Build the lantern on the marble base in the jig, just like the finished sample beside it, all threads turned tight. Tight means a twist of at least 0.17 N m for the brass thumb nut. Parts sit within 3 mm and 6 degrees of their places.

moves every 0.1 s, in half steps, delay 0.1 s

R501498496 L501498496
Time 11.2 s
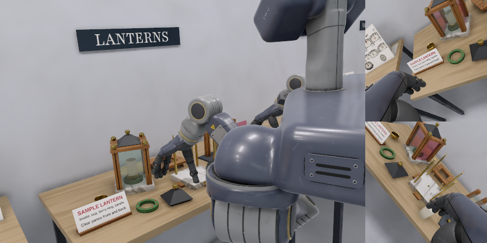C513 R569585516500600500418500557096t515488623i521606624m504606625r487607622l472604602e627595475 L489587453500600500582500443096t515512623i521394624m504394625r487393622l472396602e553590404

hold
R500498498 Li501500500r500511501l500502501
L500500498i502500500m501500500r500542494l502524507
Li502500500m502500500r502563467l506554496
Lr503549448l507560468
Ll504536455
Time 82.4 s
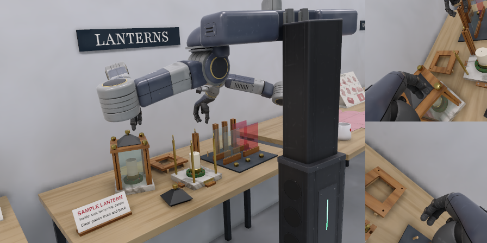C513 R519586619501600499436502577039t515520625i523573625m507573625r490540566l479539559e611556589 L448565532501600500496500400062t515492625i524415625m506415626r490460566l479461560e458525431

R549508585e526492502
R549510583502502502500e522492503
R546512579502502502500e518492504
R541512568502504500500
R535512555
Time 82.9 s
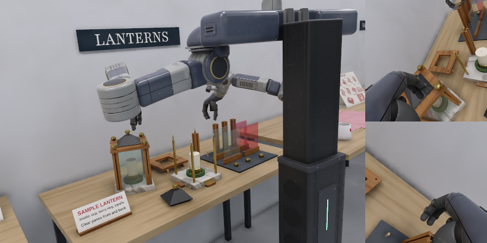C513 R531589642500600500438501578039t515520625i523573625m507573625r490540566l479539559e618553589 L448565532501600500496500400062t515492625i524415625m506415626r490460566l479461560e458525430

R523516536
R513516520
R507508507
hold
hold
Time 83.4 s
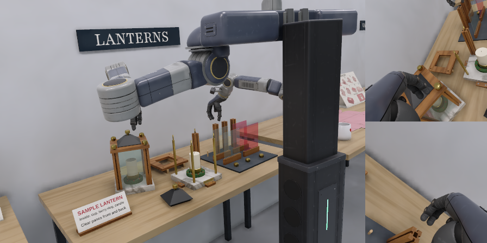C513 R537593652501600500439500579039t515520625i523573625m507573625r490540566l479539559e619553590 L448565532501600500496500400062t515492625i524415625m506415626r490460566l479461560e458524430

hold
R502500498
hold
R500500498
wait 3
R502520498
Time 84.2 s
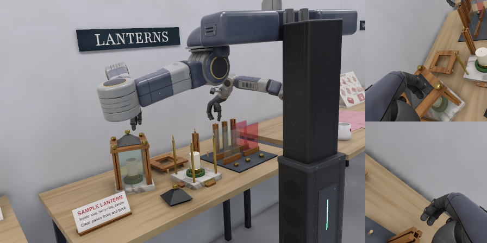C513 R536593652501600500439500579039t515520625i523573625m507573625r490540566l479539559e619553590 L448565532501600500496500400062t515492625i524415625m506415626r490460566l479461560e458524430

R502540498500500502500
R502550498
R504554501
R502548498e495510493
R502540498
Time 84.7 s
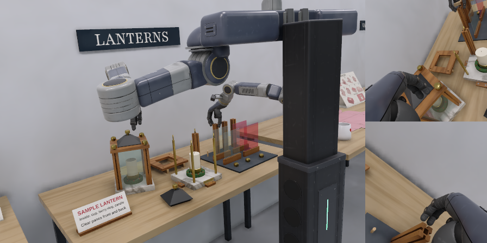C513 R536604652500600500439500579039t515520625i523573625m507573625r490540566l479539559e618557587 L448565532501600500496500400062t515492625i524415625m506415626r490460566l479461560e458524430

R502530498
R502522498
R502510498
R502502498
hold
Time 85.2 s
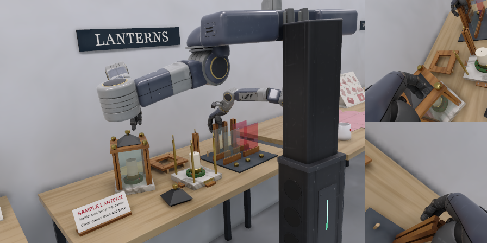C513 R537611652500600500439500579039t515520625i523573625m507573625r490540566l479539559e617559585 L448565532501600500496500400062t515492625i524415625m506415626r490460566l479461560e458524430

hold
hold
hold
R502496500
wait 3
Rt500508501i499497501m498497501
Rt500510500i499496500m498495499
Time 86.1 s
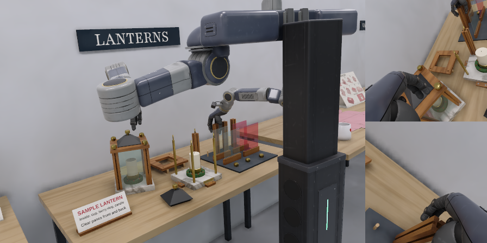C513 R537611652500600500439500579038t515520625i523573625m507573625r490540566l479539559e617559585 L448565532501600500496500400062t515492625i524415625m506415626r490460566l479461560e458524430

Rt500510500i499495500m498494499
Rt501512499i500494499m499494499
Rt502511498i500494499m499495499
Rt502513497i500494498m499494498
Rt501513497i499493498
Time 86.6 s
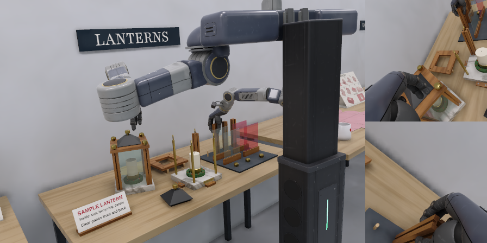C513 R537611652500600500439500579020t516532625i523568625m504567624r490540566l479539559e617559585 L448565532501600500496500400062t515492625i524415625m506415626r490460566l479461560e458524430

Rt499513496
hold
Rt498514497
hold
hold
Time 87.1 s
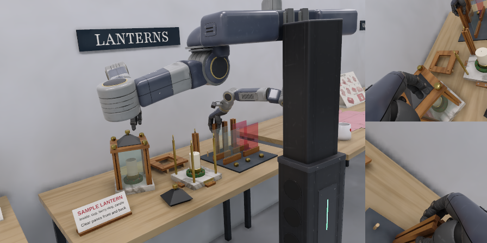C513 R537611652500600500439500579019t515533625i522567625m503567624r490540566l479539559e617559585 L448565532501600500496500400062t515492625i524415625m506415626r490460566l479461560e458524430

R502484498
R502470498
R502454500
R500446498
R497450492
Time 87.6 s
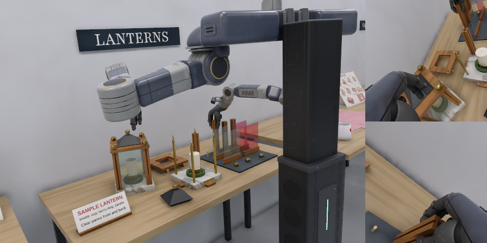C513 R536604652500600500439500579019t514533626i522567625m503567625r490540566l479539559e618558586 L448565532501600500496500400062t515492625i524415625m506415626r490460566l479461560e458524430

R492454483e500482512
R478448467
R464440451
R454436435
R449436428
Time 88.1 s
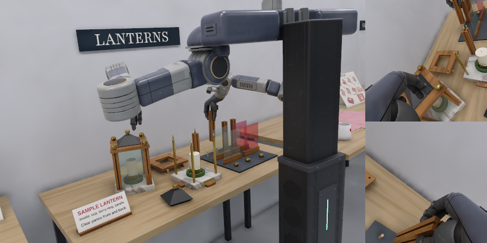C513 R530589643500600500439500579019t514533626i522567625m503567624r490540566l479539559e617554589 L448565532501600500496500400062t515492625i524415625m506415626r490460566l479461560e458524430

R446438426e463478517
R446442424e459474519
R446444422e451474516
R446444422e444472512
R444444424e438470510
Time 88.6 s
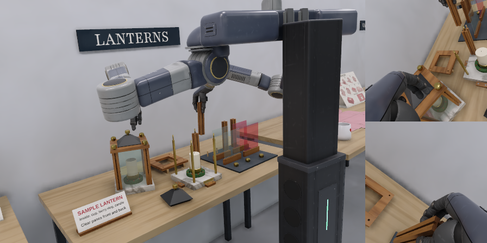C513 R515573622500600500439500579019t514533626i522567625m503567624r490540566l479539559e607548593 L448565532501600500496500400062t515492625i524415625m506415626r490460566l479461560e458524430

R444446422e432468507
R444448422
R444450422
R444452420
R444456420
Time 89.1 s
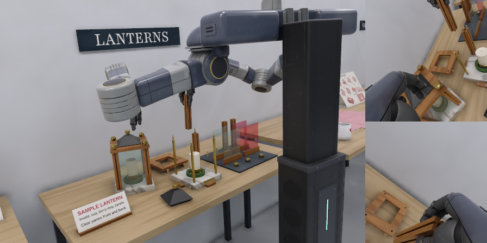C513 R499559601500600500439500579019t514533626i522567625m503567624r490540566l479539559e588540594 L448565532501600500496500400062t515492625i524415625m506415626r490460566l479461560e458524430

R444462422e424462479
R448470424e431464476
R458482438
R470494453
R478506467
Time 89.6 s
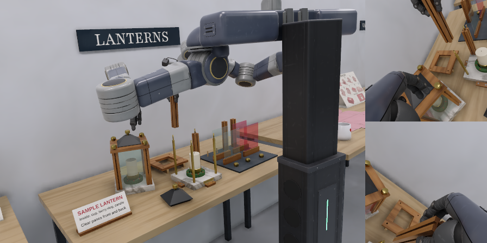C513 R484551581500600500439500579019t514533626i522567625m503567624r490540566l479539559e569531588 L448565532501600500496500400062t515492625i524415625m506415626r490460566l479461560e458524430

R485516476
R492524483
R497526490
R501516496
hold
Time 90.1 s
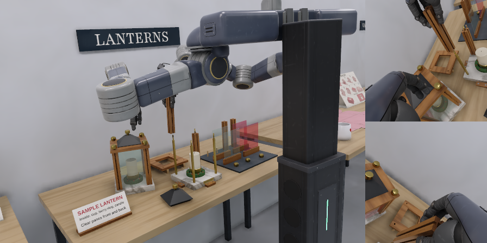C513 R480556576500600500439500579019t514533626i522567625m503567624r490540566l479539559e565533584 L448565532501600500496500400062t515492625i524415625m506415626r490460566l479461560e458524431

hold
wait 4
R506498499
hold
hold
R502498500
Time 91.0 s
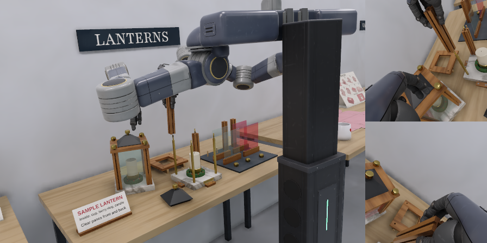C513 R481557576500600500439500579019t514533626i522567625m503567624r490540566l479539559e565534584 L448565532501600500496500400062t515492625i524415625m506415626r490460566l479461560e458524431

hold
R502498500499498496500
R502498500497496494500
R502498500497498495500
hold
